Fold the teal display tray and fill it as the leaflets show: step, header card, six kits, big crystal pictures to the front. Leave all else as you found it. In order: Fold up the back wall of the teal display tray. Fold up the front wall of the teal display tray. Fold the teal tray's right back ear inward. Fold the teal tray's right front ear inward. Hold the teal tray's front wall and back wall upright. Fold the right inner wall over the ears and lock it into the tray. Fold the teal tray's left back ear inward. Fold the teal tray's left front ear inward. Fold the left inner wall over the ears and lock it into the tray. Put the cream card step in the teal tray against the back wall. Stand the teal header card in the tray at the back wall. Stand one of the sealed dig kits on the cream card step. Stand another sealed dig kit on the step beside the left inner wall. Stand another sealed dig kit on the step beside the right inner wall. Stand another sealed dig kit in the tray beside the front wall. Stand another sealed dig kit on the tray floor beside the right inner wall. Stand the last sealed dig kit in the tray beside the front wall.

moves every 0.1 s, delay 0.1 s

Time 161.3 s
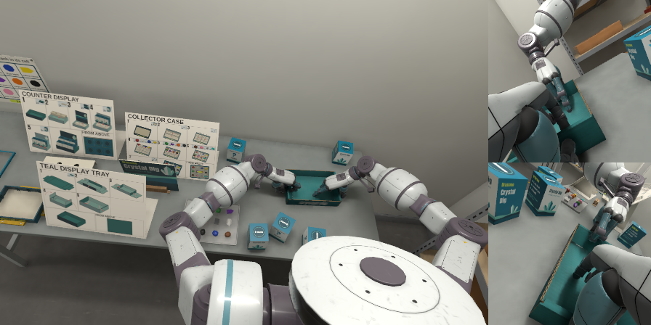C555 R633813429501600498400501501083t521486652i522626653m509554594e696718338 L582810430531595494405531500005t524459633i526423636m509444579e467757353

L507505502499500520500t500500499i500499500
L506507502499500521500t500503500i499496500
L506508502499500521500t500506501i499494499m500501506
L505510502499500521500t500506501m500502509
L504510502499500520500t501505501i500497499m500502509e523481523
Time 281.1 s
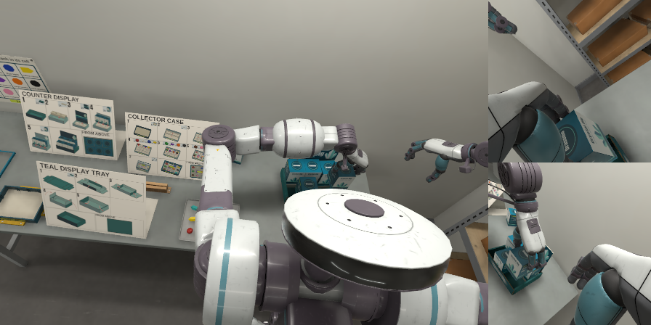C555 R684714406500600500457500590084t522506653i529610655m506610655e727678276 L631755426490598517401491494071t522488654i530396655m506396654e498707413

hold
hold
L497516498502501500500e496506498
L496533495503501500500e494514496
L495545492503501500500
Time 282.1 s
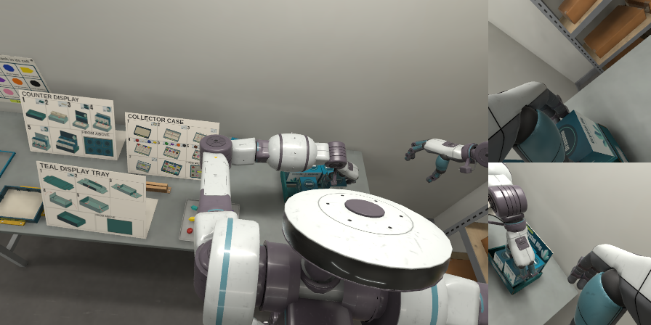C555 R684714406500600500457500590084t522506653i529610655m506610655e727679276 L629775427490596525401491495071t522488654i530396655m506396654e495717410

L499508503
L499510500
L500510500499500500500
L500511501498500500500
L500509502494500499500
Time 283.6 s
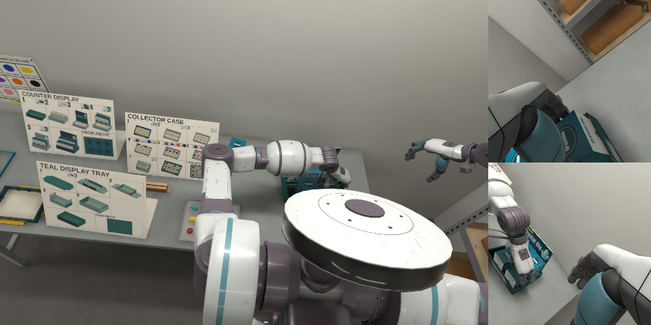C555 R684714406500600500457500590084t522506653i529610655m506610655e727679276 L629793430490598517400491496071t522488654i530396655m506397654e497724406

L500502500
hold
Lt500494500i500503500m500502500
Lt501500500i500500501m500500501
L500501501t500501500i500499500m500499500
L500500501
L500496500t500501500i500499499m500499499
L500492500i500499500m500499500
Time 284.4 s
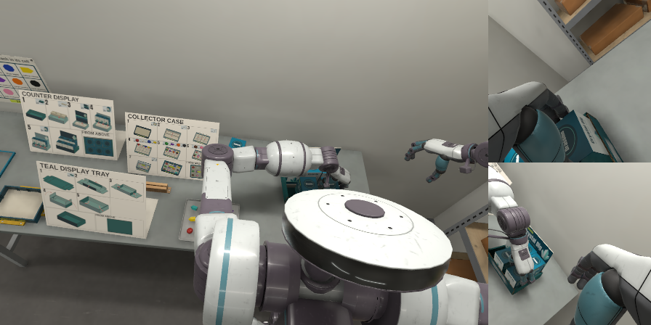C555 R684714406500600500457500590084t522506653i529610655m506610655e727679276 L629793430490598517400491496075t523490654i530395655m506396654e496724406

L500484500t500504500i500495500m500495500
L500474500t500504500i500496500m500496500
L500474500i500497500
L500485500t499500500m500498500
Li500499500
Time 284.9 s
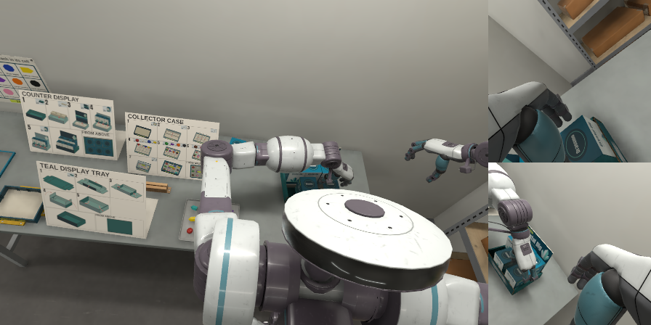C555 R684714406500600500457500590084t522506653i529610655m506610655e727679276 L629784430491598517400491496083t522494654i530391655m506391654e496720408

Lt499500499
hold
L500495500t500503500i500497500m500497500
L500473500t500506500i500494500m500494500e499483506
L500448500t500507500i500493500m500493500e498470511
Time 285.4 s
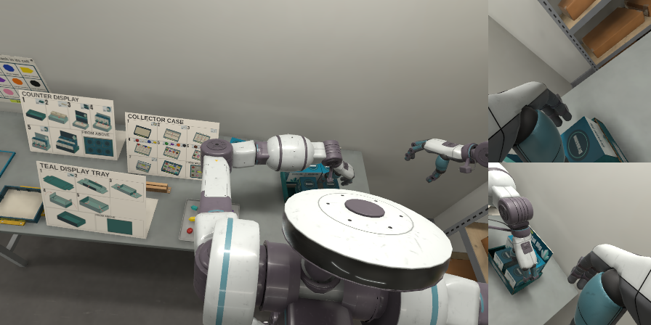C555 R684714406500600500457500590084t522506653i529610655m506610655e727679276 L629783430490598517400491496085t522495653i530389655m506389654e496720408

L499431501e497462512
L496433501e496466510
L489439505500495500500e490469508
L481450508500489500500e484474505
L474467511500481499500
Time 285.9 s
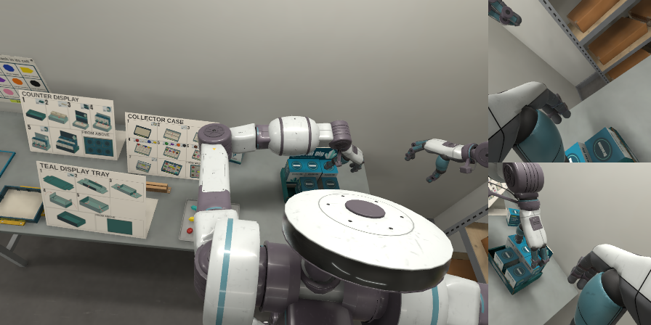C555 R685714406500600500457500590084t522506653i529610655m506610655e727678276 L627753431491598517401492494098t522501653i530382655m506382654e493704413

L470479514500475498500
L466492515501472498500
L463497516501471498500
L461499517501471499500
L461500517501471499500e478500494
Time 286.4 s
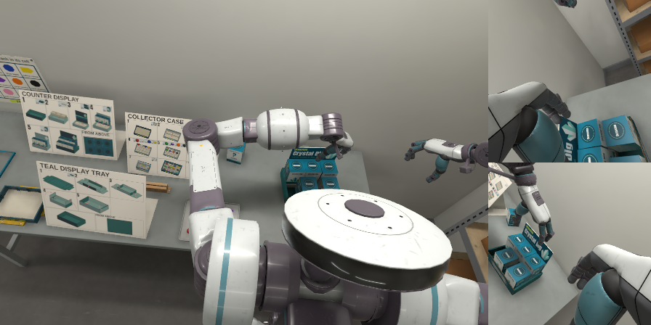C555 R684714406500600500457500590084t522506653i529610655m506610655e727679276 L611743439487598513412495454099t522502653i530382655m506382654e481701413

L461500517502471499500e481499494
L461501517502471500500e483500495
L461501517502472500500e486502495
L461501517502472500500e488502496
L461500517502472500500e490502496
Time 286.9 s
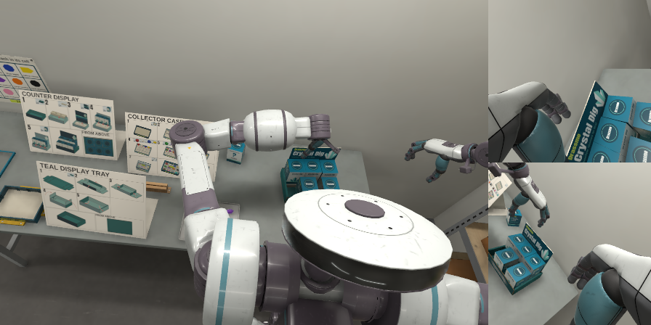C555 R684714406500600500457500590084t522506653i529610655m506610655e727679276 L592743448485599508445498416099t522502653i530382655m506382654e471702410

L461501517502471500500e492502497
L461501517502471501500e494502497
L461500517502471501500e496501498
L461500517502472502500e497501498
L460502517502472502500e498502499
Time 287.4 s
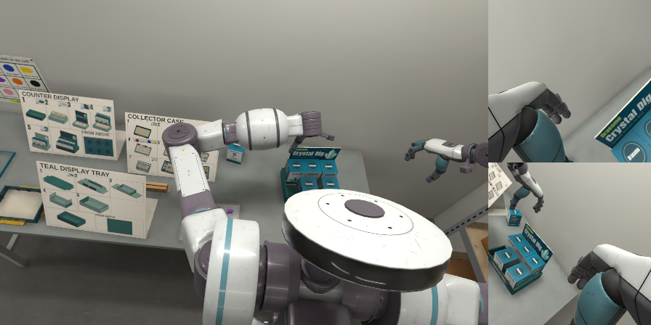C555 R684714406500600500457500590084t522506653i529610655m506610655e727679276 L573743457484599503492502400099t522502653i530382655m506382654e466703408

L461502517502472502500e499502499
L461501518502471502500e499493501
L461500518502471502500e498480504
L461500517502471502500e497471506
L461501517501472502500e498472505
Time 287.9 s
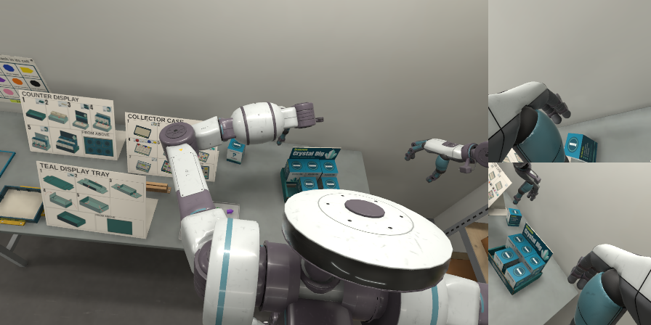C555 R684714406500600500457500590084t522506653i529610655m506610655e727678276 L553743467482598498541506409099t522502653i530382655m506382654e464700408

L461500517501472502500e500468506
L461499518501472503500e502460506
L461501517501471503500e505458507
L465503516501471502500e509462506
L469510514501472502500e513471506
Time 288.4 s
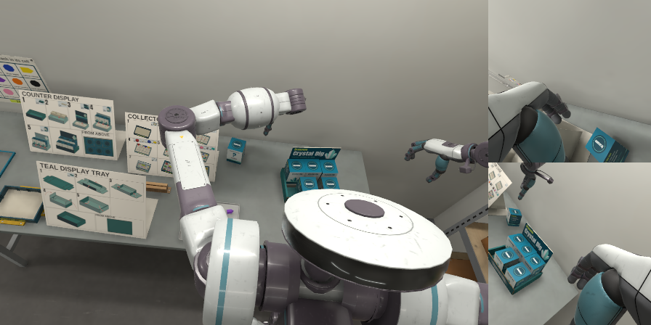C555 R684714406500600500457500590084t522506653i529610655m506610655e727679276 L533744476482598491579509440099t522502653i530382655m506382654e464683411

L473521512501476502500e515479506
L476533511501482502500e516484506
L482547508500490501500e517487506
L487554506e515500505
L493551503e511513503
